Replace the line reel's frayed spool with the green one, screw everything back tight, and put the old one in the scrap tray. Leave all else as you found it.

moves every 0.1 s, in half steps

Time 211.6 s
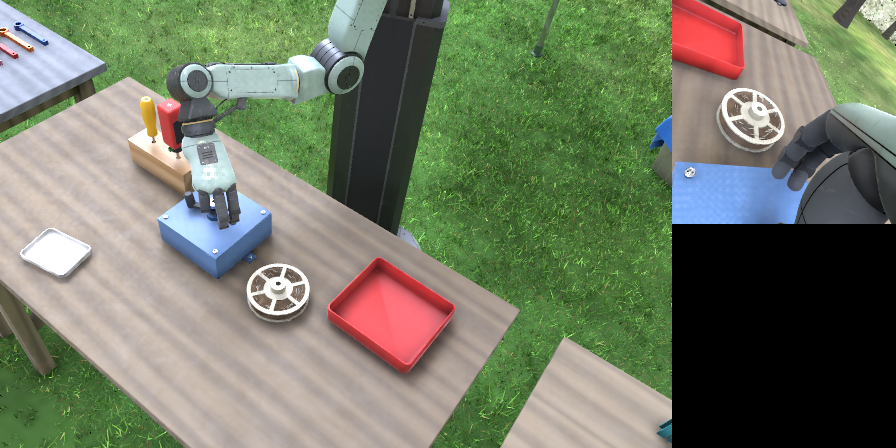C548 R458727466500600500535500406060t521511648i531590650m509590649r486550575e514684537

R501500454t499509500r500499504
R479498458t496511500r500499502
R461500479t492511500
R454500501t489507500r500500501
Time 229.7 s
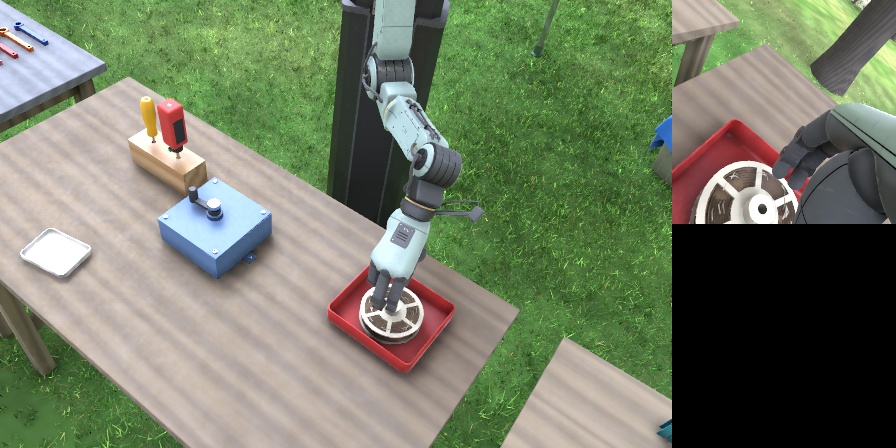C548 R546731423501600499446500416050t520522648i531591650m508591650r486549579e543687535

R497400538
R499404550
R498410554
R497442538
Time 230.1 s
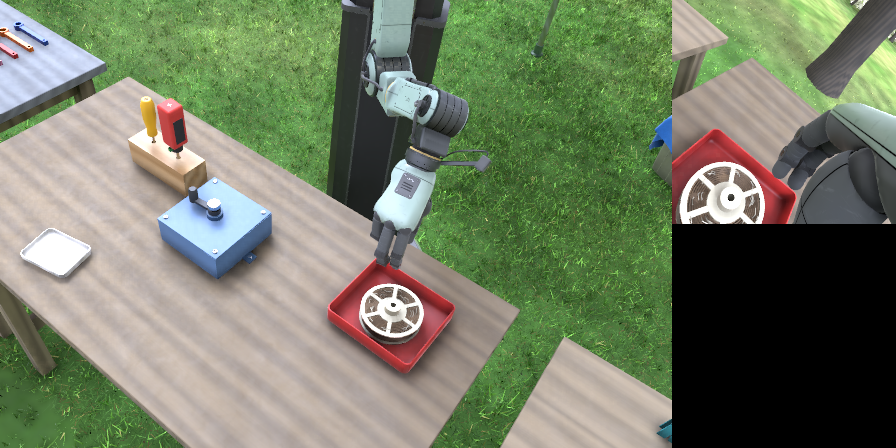C548 R546711434501600498446499416050t520522648i531591650m508591650r486549579e542688539

R497478514
hold
hold
hold
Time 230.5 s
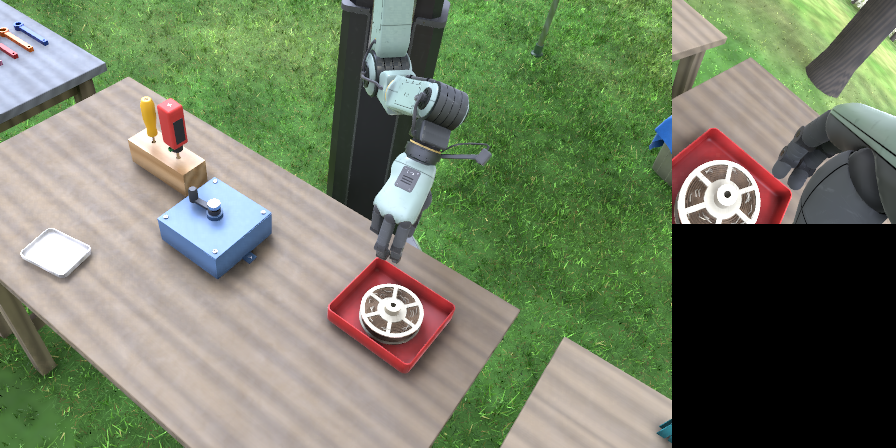C548 R545710434501600500446500416050t520522648i531591650m508591650r486549579e542688540

hold
hold
hold
hold
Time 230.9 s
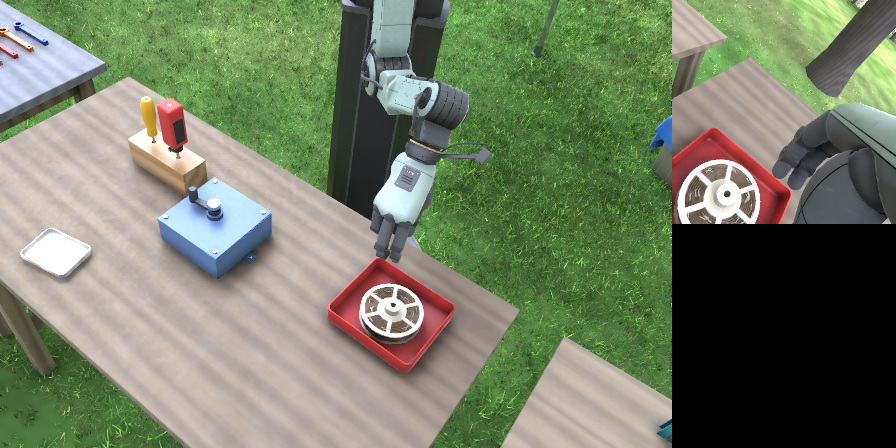C548 R545710435501600500446500416050t520522648i531591650m508591650r486549579e542688539

hold
hold
hold
hold
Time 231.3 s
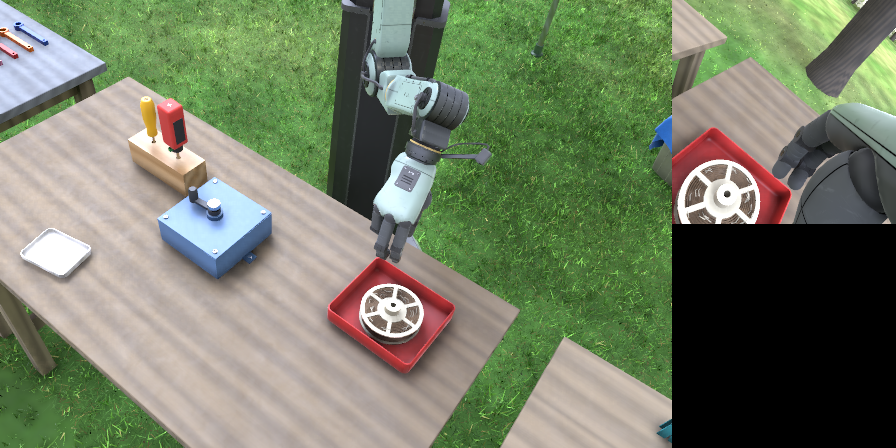C548 R545710435501600500446500416050t520522648i531591650m508591650r486549579e542688539

done
